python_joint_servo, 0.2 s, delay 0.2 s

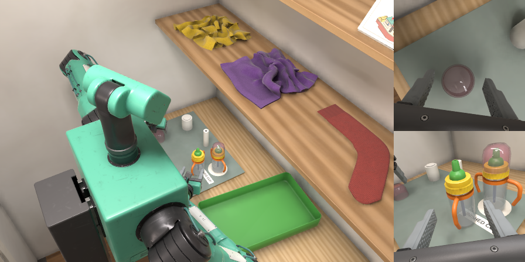R joints 32 1 -100 89 -47 -49 -94, 387 281 116, 66 72 -22, 74 -67 3, 70. L joints 24 88 -74 106 -149 44 104, 381 627 76, 28 34 -90, 76 -64 0, 72. Torso joints 805. Base. Camera -87 -629 1339, 35 63 -69, 87 -49 -1
right.servo_j([0.566, 0.013, -1.737, 1.545, -0.819, -0.851, -1.632])
right.gripper.move(0.070)
left.servo_j([0.416, 1.539, -1.283, 1.853, -2.595, 0.768, 1.822])
left.gripper.move(0.072)
torso.move(0.805)
base.move(0.000, 0.000, 0.000)

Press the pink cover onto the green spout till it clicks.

left.servo_j([0.388, 1.460, -1.292, 1.765, -2.649, 0.741, 1.852])
